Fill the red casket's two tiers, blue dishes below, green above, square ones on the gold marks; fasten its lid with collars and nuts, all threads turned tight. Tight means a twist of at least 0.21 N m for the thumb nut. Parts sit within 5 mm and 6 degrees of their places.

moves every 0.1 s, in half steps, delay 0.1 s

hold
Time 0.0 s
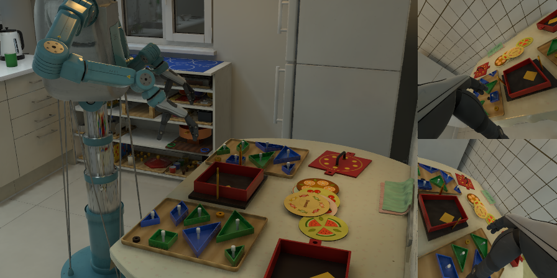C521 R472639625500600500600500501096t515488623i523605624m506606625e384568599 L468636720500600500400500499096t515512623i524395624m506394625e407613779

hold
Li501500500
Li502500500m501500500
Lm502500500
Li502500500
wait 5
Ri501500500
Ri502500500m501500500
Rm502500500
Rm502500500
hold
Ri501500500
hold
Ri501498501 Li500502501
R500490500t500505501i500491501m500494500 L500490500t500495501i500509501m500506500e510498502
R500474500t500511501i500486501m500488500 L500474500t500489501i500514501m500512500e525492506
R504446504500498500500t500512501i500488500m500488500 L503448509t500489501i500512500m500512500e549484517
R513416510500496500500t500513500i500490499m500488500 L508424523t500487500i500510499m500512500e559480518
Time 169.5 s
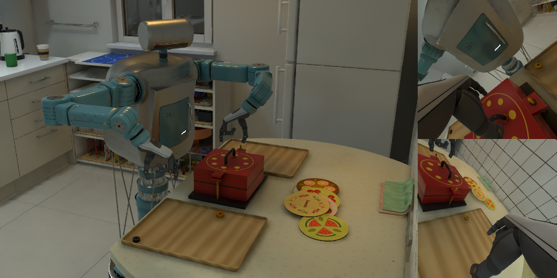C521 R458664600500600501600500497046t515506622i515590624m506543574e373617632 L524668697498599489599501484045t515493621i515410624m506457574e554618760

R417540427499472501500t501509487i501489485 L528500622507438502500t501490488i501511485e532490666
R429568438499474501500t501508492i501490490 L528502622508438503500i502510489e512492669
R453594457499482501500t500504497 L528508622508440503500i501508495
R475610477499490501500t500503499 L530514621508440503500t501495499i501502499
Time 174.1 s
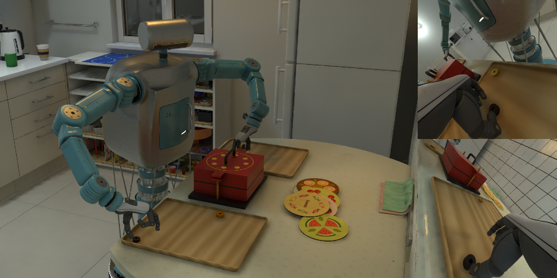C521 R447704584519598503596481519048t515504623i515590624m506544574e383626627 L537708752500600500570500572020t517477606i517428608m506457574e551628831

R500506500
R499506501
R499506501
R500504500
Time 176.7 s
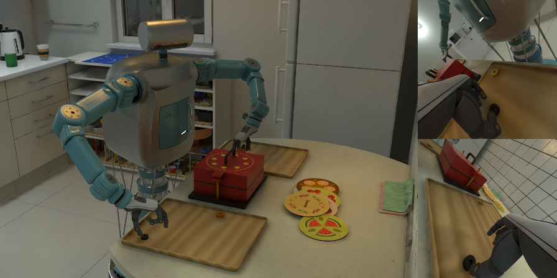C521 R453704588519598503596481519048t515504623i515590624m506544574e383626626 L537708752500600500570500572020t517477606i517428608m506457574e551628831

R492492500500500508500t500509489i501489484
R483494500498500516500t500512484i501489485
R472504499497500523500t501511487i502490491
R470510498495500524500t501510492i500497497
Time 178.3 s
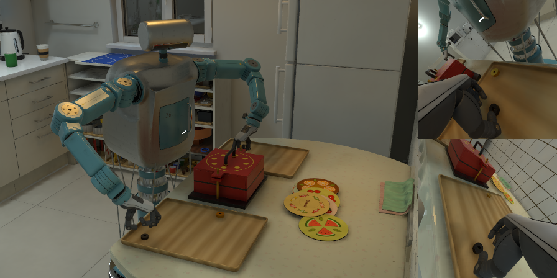C521 R445705587500600500598500519020t517522606i517571607m506544574e382624627 L537708752500600500570500572020t517477606i517428608m506457574e551628831

R501506501 L500504500
R501510501 L501506499
R503512500499500501500 L501508499
R503512500 L501508499
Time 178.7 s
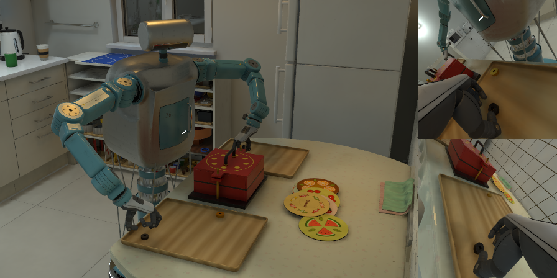C521 R446706588500600500598500519020t517522606i517571607m506544574e382624627 L537709752500600500570500572020t517477606i517428608m506457574e551628830

R501512501 L501508501
R500510500 L501508501
R500510500 L500508500
R501512501 L500508500
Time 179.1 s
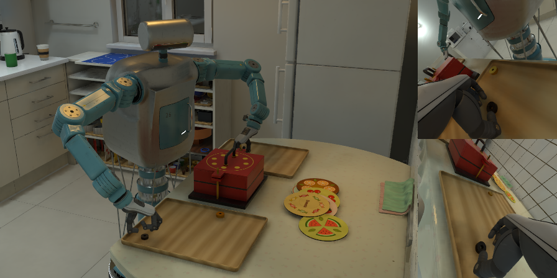C521 R446709588500600500598500519020t517522606i517571607m506544574e383625627 L537711752500600500570500572020t517477606i517428608m506457574e551629830

R501512501 L500510500
R500512500 L500510500
R500512500 L500508500
R500512500 L500508500
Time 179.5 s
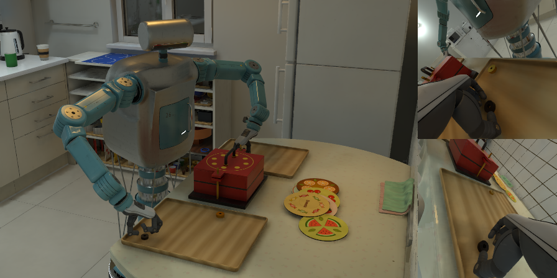C521 R446711588500600500598500519020t517522606i517571607m506544574e384626626 L537713752500600500570500572020t517477606i517428608m506456574e551630829

R500510500 L500508500
R500510500 L500508500
R500512500 L500508500
R500510500 L500506500
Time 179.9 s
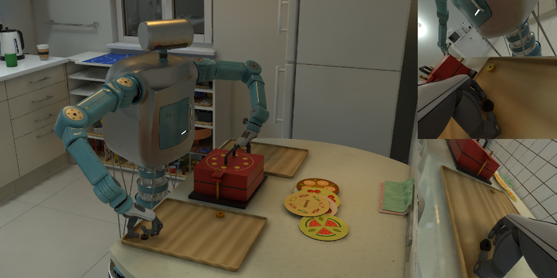C521 R446714588500600500598500519020t517522606i517571607m506544574e385627626 L537714752500600500570500572020t517477606i517428607m506456574e551631829

R500508500 L500506500
R500496500 L500500500
R500496500
hold
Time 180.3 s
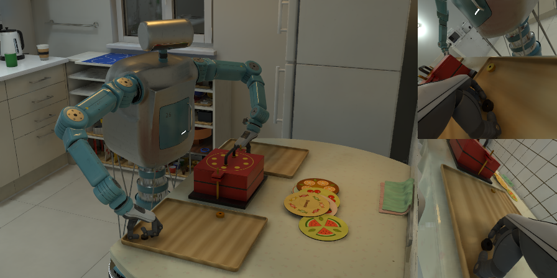C521 R446714588500600500598500519020t517522606i517571607m506544574e385627626 L537714752500600500570500572020t517477606i517429607m506457574e551631829

hold
Li500500501
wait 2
R500504500
hold
R500504500 Li499499501
R499504499
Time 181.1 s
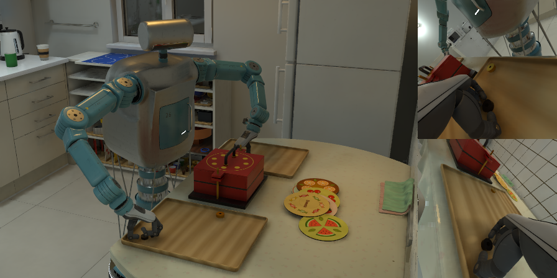C521 R446714588500600500598500519020t517522606i517571607m506544574e385628626 L537714752500600500570500572020t517477606i517429608m506457574e551631829

Ri500500501
R500500500 L500500500
hold
hold
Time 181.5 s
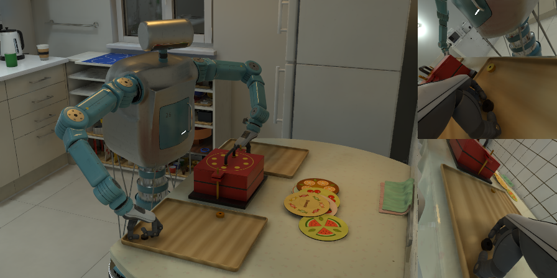C521 R446714588500600500598500519020t517522606i517571607m506544574e386628626 L537714752500600500569500572020t517477606i517429608m506456574e551631829

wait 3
Rt500504500i500496500 Lt500496500i500504500
Rt500505500i500495500 Li500505500
Lt500496500i501506499
Ri500495500 Lt500497500i501506499
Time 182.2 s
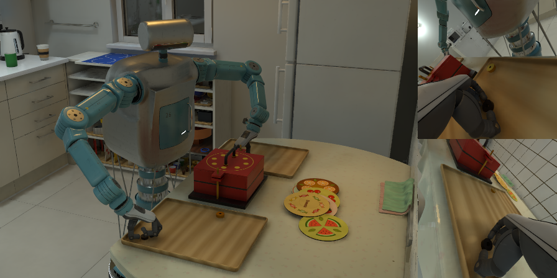C521 R446714588500600500598500519014t517526606i517567607m506544574e385628626 L537714752500600500570500572014t517474606i517433608m506457574e551631829

Rt500502500i500495500 Li500505500
Lt500498500i500505500
Rt500503500i500495500 Lt500502500i500501500
Rt500500499i500499500 Lt500500499i500501499m500500499
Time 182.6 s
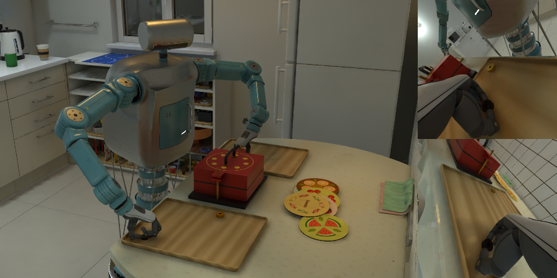C521 R446714588500600500598500519011t517528606i518564608m506543574e385628626 L537714752500600500570500572011t517473606i518437608m506457574e551631829

Rt500502499i500497499m500500498 Lt501497499i501503498m500500497
Rm501500497
R499502499t501504499i501495498 L500502500t501496499i501504499m500500497
Rm500500497 Li501505499m500500497
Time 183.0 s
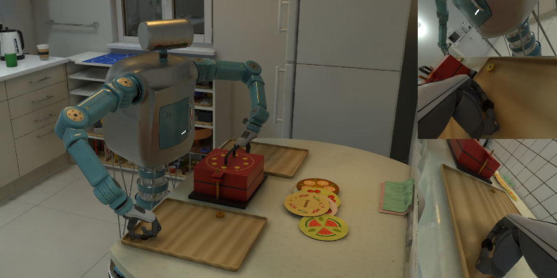C521 R446714588500600500598500519010t518529606i518564608m507543571e385628626 L537714752500600500570500572010t518471606i518437607m506456571e551631829

Rm500500497 Lm500500497
Rm500500497 Lt499497499m500500497
Rt499503499m500500497 Li500505498m500500497
hold
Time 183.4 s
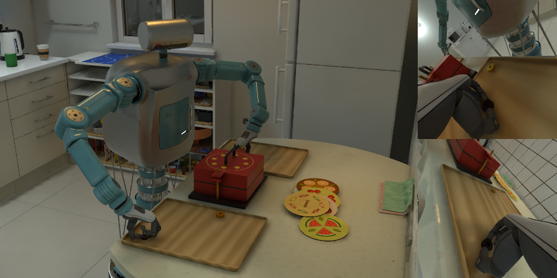C521 R446714588500600500598500519010t518529606i518564608m506544568e385628626 L537714752500600500570500572009t518471606i518437608m506456568e551631829

Rm500500497 Lm500500497
hold
Rm500500497 Lm500500497
hold
R500492500 L500490500
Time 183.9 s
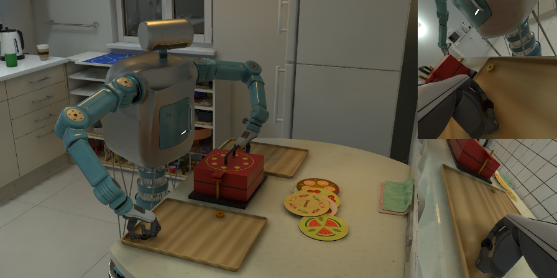C521 R446714588500600500598500519010t518529606i518564608m506544564e385628626 L537714752500600500570500572009t517471607i518437608m506456564e551631829

R500476500m500501499 L500472500m500499499
R501446499 L501440499
R500416500 L499408499
R504396504 L500388494
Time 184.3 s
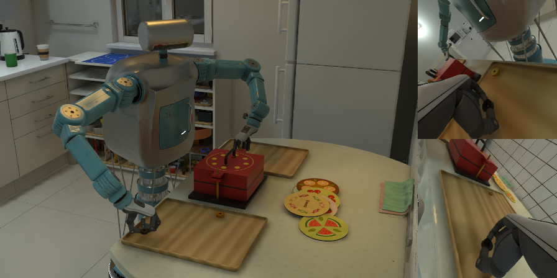C521 R446706587500600500598500519010t518529606i518564608m506544563e383626627 L537705752500600500569500572010t517471607i518437608m506456563e551628831

R508388509 L499380487
R525398523 L497390462e513464482
R544412543501500499500 L493406432
R562434562 L491436404
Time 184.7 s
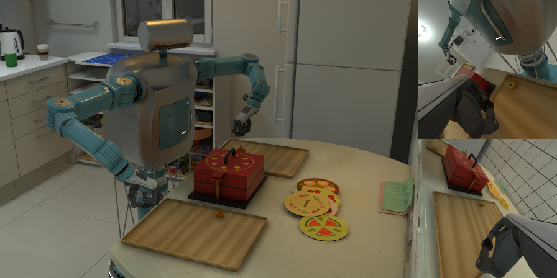C521 R450684591500600499598501519010t518529606i518564608m506545563e377620630 L536682747501600499569500572010t517471607i518437608m506455563e550621833

R572454575 L488466387
R580472581 L487486379
R582484582 L488498384e530494380
R582492585 L489506399e518496397
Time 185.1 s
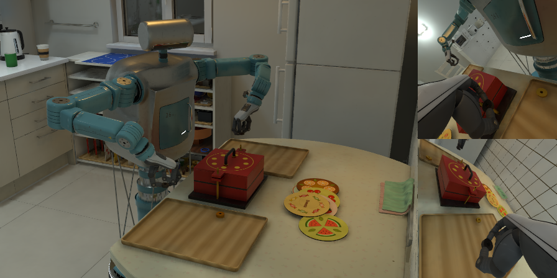C521 R465676607500600499598500519010t518529606i518564608m506545563e377619630 L534675723500600500570500572009t517471607i518437608m506455563e559618812

R582496585 L492510419e508502415
R583498587 L495514449e503508448
R582500585 L501520477e501510477
R582500585 L502516496
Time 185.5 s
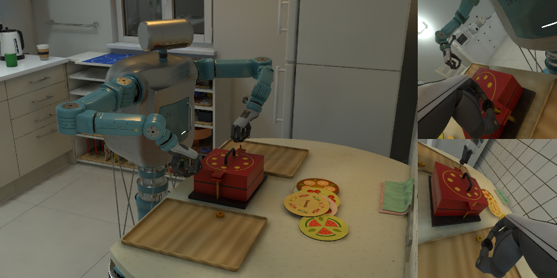C521 R484675627500600500598500519010t518529606i518564608m506545563e390623623 L532678708500600500570500572009t517471607i518437608m506455563e562618793

R582500585e583512476 L500508500
R577502581
R573504574 L500500500
R562508565
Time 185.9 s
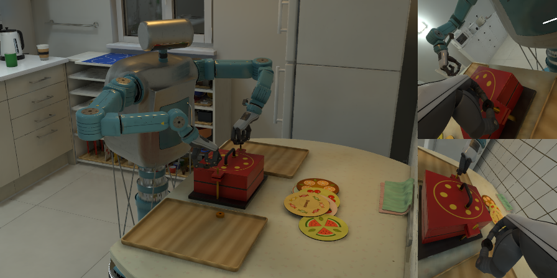C521 R501675644500600500598500519010t518529606i518564608m506545563e408626619 L532679708500600500570500572010t517471607i518437608m506455563e562619793

R550508552
R530512532
R512516513
R501514501
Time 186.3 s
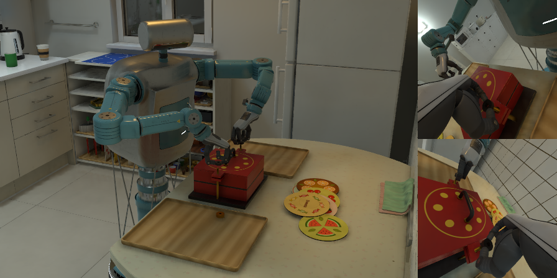C521 R508678652500600500598500519010t518529606i518564608m506545563e417629619 L533679708500600500570500572010t517471607i518437608m506455563e562619793

hold
hold
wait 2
R499500501497500500500
R496504501493500501500 L499504501501500501500
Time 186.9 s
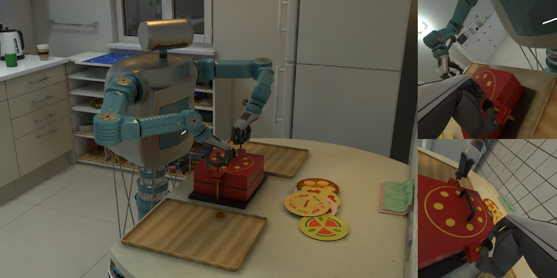C521 R508679651500600500598500519010t518529606i518564608m506545563e417629619 L532679708500600500570500572010t517471607i518437608m506455563e562619793

R496506501490500501500 L499508501
R496508501490500501500 L499510501
R497510500493500501500 L500510500
R499512501 L500512500
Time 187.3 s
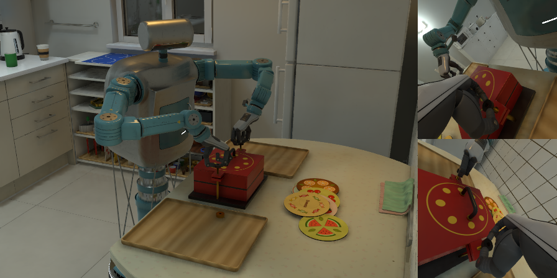C521 R507680651499600493598502519010t518529606i518564608m506545563e418630619 L532680709499600500570500572010t517471607i518437608m506455563e562620793

R500512500t499502499i501494497 L500512500
R500514500 L500512500
R499512499 L500512500
R499512499 L500512500
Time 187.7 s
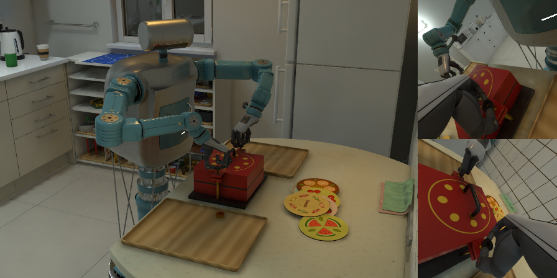C521 R507682651499600493598502519010t517530606i518564608m506545563e418631619 L532683709500600500570500572010t517471607i518437608m506455563e562621793

R499512499 L500512500
R500512500 L500512500
R500512500 L500512500
R499512499 L500510500
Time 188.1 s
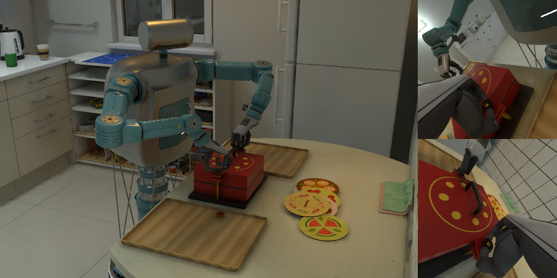C521 R507685651499600493598502519010t517530606i518564608m506545563e418632620 L532685709499600500570500572010t517471607i518437608m506455563e562623793

R499508499 L500506500
hold
L500502500
hold
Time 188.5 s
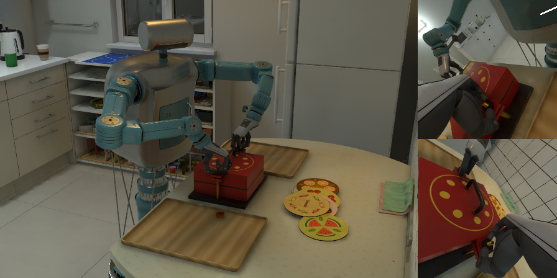C521 R507686651499600493598502519010t517530606i518564608m506545563e418632620 L532686709500600500570500572010t517471607i518437608m506455563e562623793

hold
R500500500 L500500500
hold
hold
hold
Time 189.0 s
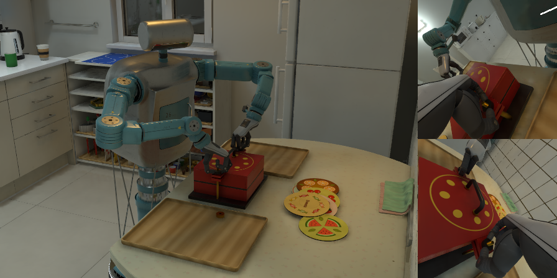C521 R507686651499600493598502519010t517530606i518564608m506545563e418632620 L532686709500600500570500572010t517471607i518437608m506455563e562623793

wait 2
Rt500501500i501497499 Lt500499499i501503499
Rt500501500i500499500 Lt500499500i500501500
Rt500499500i500501500 Lt500501500i500499500
Rt500498500i500502500 Lt500502500i500498500
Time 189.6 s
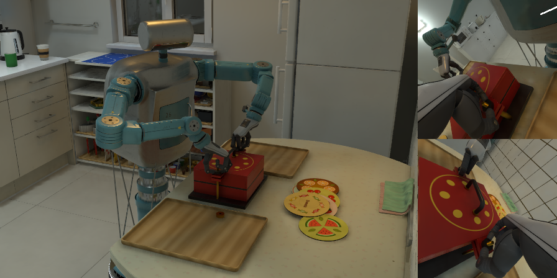C521 R507686651499600493598502519010t518529607i518564608m506545563e418632620 L532686709500600500570500572010t517471607i518436608m506455563e562623793

Rt500497500i500503500 Lt500503500i500498500
Rt499497500i499503500 Lt500503500i500497500
Rt499494501i499507500m500499504 Lt499507501i499492500m500501504
Rt499496500i498507500m500499507 Lt499504500i498492499m500500506
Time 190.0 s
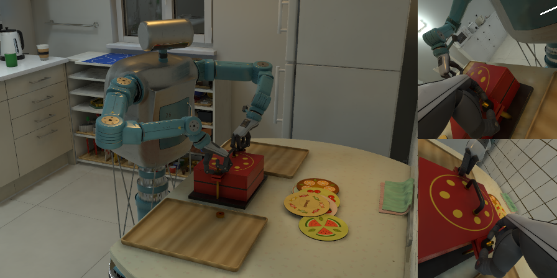C521 R507686651499600493598502519015t517526607i517567608m506545563e418632620 L532686709500600500570500572015t517474607i518434608m506455563e562623793

Ri499507500m500498507 Li499493499m500500506
Rm500500506 Lt500500499i499497499m500500506
Rm500500505 Li500501500m500500505
Lm500501504
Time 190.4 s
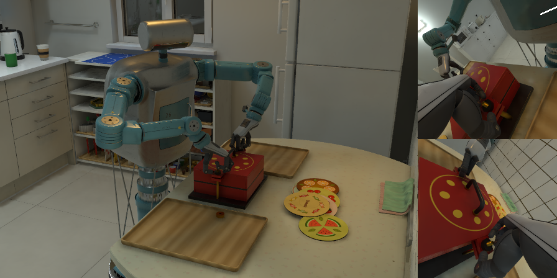C521 R507686651499600493598502519021t516523607i516574607m506543571e418632620 L532686709500600500570500572022t516478607i516426607m506456570e562623793

R500496500i499500500 L500496500i500502500m500500503
R499488501i500498500m500501502 L500488500
R500478500i500497500 L500478500i500501500
R500470500 L500468500
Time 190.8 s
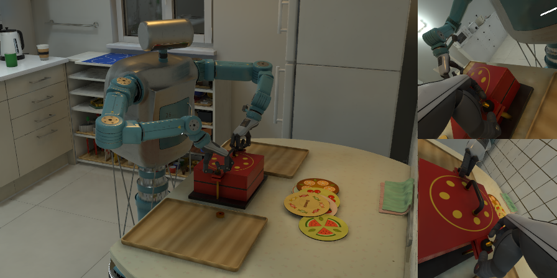C521 R507685651499600493598502519021t516522607i516574608m506543574e418632620 L532685709500600500570500572021t517478606i517428607m506456574e562623793

R500470500 L500468500
R500478500 L499476499
R500488500 L499488499
R500494500
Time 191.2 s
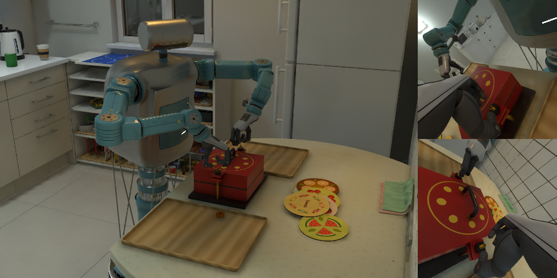C521 R507679651499600493598502519020t516522607i517572608m506544575e418630619 L532679709500600500569500572020t517478606i517429607m506456574e562620793

hold
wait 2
Lt500501501i500499502
Lt501505508i500493510m500500510
Lt502516516i501480517m499489532
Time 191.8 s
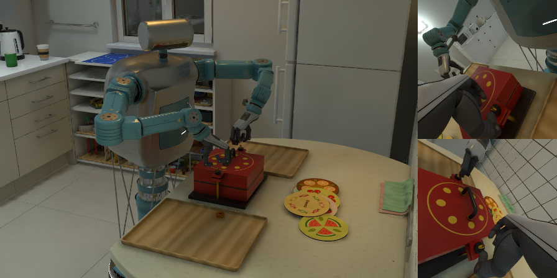C521 R507678651499600493598502519020t516522607i517572608m506544575e418629619 L532679709500600500570500572022t517479608i517427611m506457576e562620793

Lt500527516i504472514m499460547
Lt499529509i506477507m500447540
Lt499520502i505486501m501449521
Lt498509499i504494499m501469504
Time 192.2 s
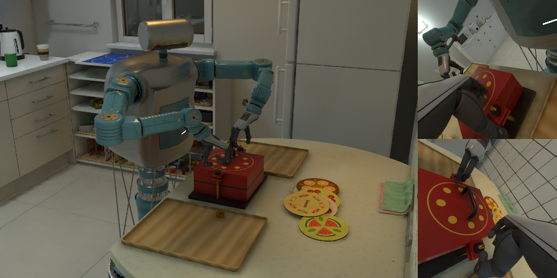C521 R507678651499600493598502519020t516522607i517572608m506544575e418629619 L532679709500600500570500572091t517509624i522397625m506408626e562620793

Lt498503499m501485499
hold
hold
Rt501497505i500504507m500500505 Lt500501500
Rt502488514i501515516m499503523
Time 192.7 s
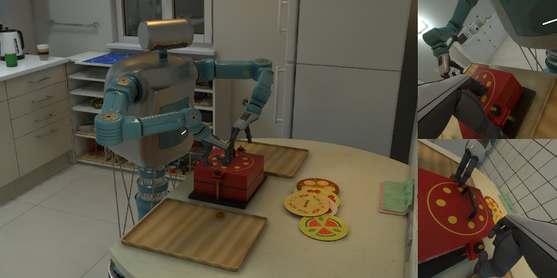C521 R507678651499600493598502519020t516522607i517572608m506544575e418629619 L532679709500600500570500572096t515512623i523398626m506393625e562620793

Rt501476517i502527516m498526543
Rt498471511i506527509m499550543
Rt500476504i506518502m499559528
Rt498487499i505507499m502541509
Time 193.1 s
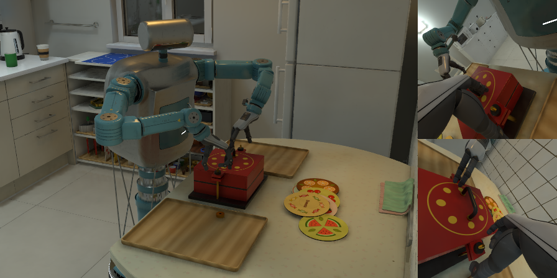C521 R507678651499600493598502519077t517497624i520601625m504576622e418629619 L532679709500600500570500572096t515513623i523398626m506393625e562620793

Ri503502500m502520501
hold
Ri501503499
hold
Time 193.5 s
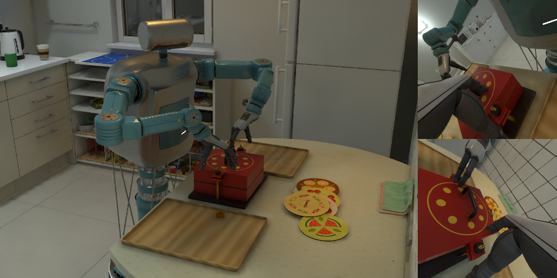C521 R507678651499600493598502519096t516489623i524603625m506606626e418629619 L532679709500600500570500572096t515513623i523398626m506393625e562620793

hold
hold
hold
R500500483t500504501i500499500m500499499 L498490504500506500500t500499500i500498499m500502500
R501500463501500499500t500512502i500493501m500494500 L497480508500514500500t500494502i500504500m500508501
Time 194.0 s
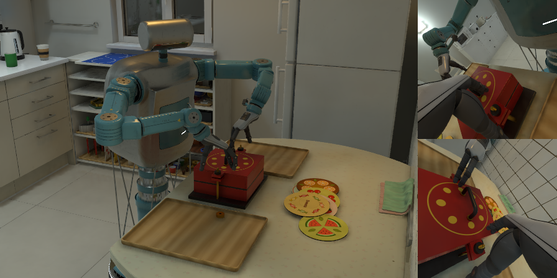C521 R507678650499600493598502519096t515489623i524604625m506606626e417629619 L532678709500600500571500571096t515512623i523399626m506394625e562620793

R503500434504500499500t500517501i500489500m500488499 L491480517500532500500t500489501i501509499m500513500
R505502407506500500500t500515501m500488500 L482490528501550499500t500485501i501507499m500513500
R505512390507500499500t500511500m500488500 L478496535500562500500t500488500m500512500e499504479
R505528390507500499500t499511500i500495499m500487500 L478498538500566500500t500490500i500505499m500512500e499502476
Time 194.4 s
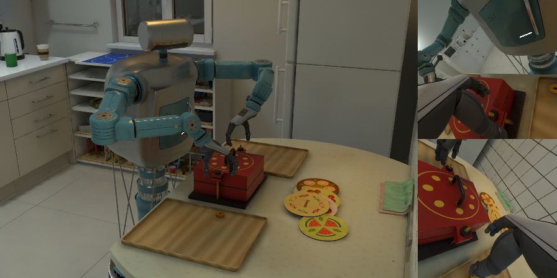C521 R508679633500600497598501519072t516506625i524592625m506593625e413629619 L529675714500600500590500545074t515498625i524408626m506408625e562620792

R505556418504500499500t500514500i500489500m500488500 L478498538500568500500t500488500i500511500m500512500e499502473
R504580452501500499500t500512500i500487500m500488500 L477500536501568501500t500488500i500512500m500512500
R500582480t500509500i500488500m500488500 L478500538501568501500t500489500i500512500m500512500
R499568493500500500500t500502500i500489500m500490500 L478500538501568499500t500490500i500511500m500505500
